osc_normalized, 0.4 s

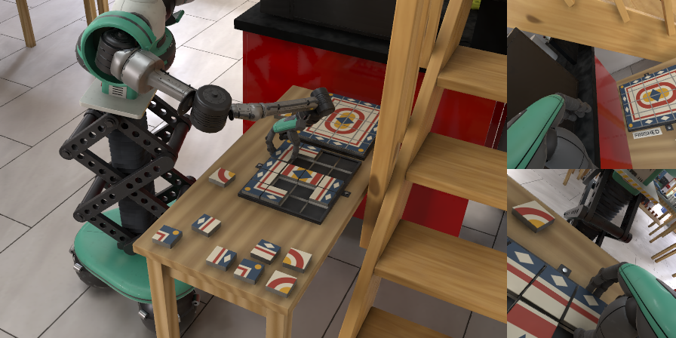R 494 -121 28, -1 -2 -100, -94 33 0, 50, tips 15 13 124, 23 79 125, 7 79 125, -10 43 56, -22 42 51. L 478 275 382, 0 0 -100, -100 0 0, 96, tips 15 12 123, 21 -106 124, 4 -106 125, -13 -107 122, -28 -104 102. Camera 624 -1619 1081, -12 79 -60, 99 15 1

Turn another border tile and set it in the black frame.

[0.010, -0.004, 0.000, 0.000, 0.000, 0.000, -0.13, -0.009, -0.159, 0.025, 0.009, 0.088, 0.013, 0.002, 0.089, 0.019, 0.000, 0.000, 0.000, 0.000, 0.000, 0.000, 0.000, 0.000, 0.000, 0.000, 0.000, 0.000, -1.00, 0.000, 0.000, 0.000, 0.000, 0.000, 0.000, 0.000, 0.000, 0.000, 0.000, 0.000, 0.000, 0.000, 0.000, 0.000]
